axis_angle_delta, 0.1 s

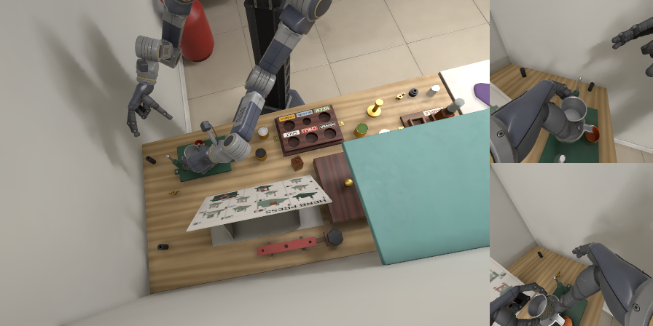R 530 -191 269, 50 50 -71, 70 -71 0, 96, tips 12 -15 122, 22 110 122, 4 110 125, -10 42 56, -22 42 51. L 554 -73 149, -34 -61 -72, -87 49 0, 50, tips 16 -15 124, 24 -79 125, 6 -80 125, -10 -43 56, -22 -42 51. Base. Camera 755 345 999, -24 -24 -94, -33 93 -16

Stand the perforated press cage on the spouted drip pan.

right position: 0.0 0.0 0.0; rotation: -0.99 0.08 0.07 0.1; thumb: 0.0 0.0 0.0; index: 0.0 -0.1 0.0; middle: 0.0 0.0 0.0; ring: 0.0 -0.1 0.0; little: 0.0 0.0 0.0
left position: 0.0 -0.1 0.0; rotation: -0.31 -0.43 -0.85 0.2; gripper: 3.5; thumb: 0.2 -3.0 -0.7; index: -0.1 1.5 -0.3; middle: 0.0 1.5 -0.4; ring: 0.0 0.0 0.0; little: 0.0 0.0 0.0
base: 0.0 0.0 0.0
